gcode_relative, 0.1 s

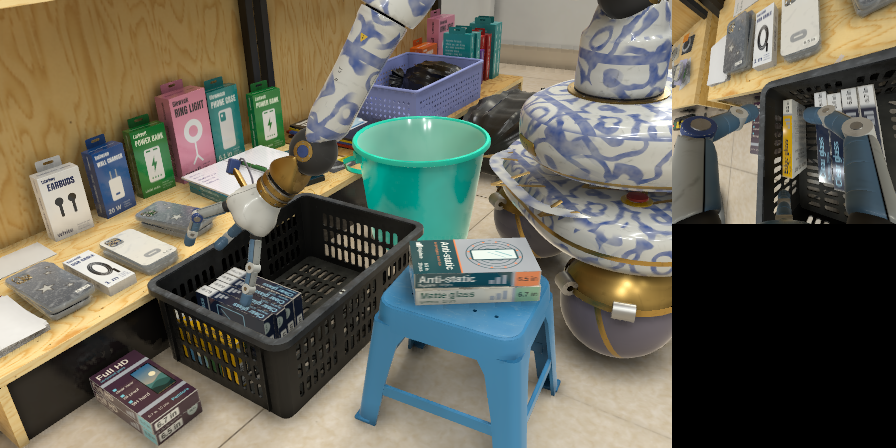R 766 53 213, 72 -14 -68, -70 -16 -70, 107, tips 0 -41 146, 29 17 146, -96 55 128. Camera 635 946 709, -8 -88 -47, -99 12 -6

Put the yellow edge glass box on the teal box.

G91 G1 X9.6 Y1.9 Z-12.3 A0.0 B0.0 C0.0 S107.5
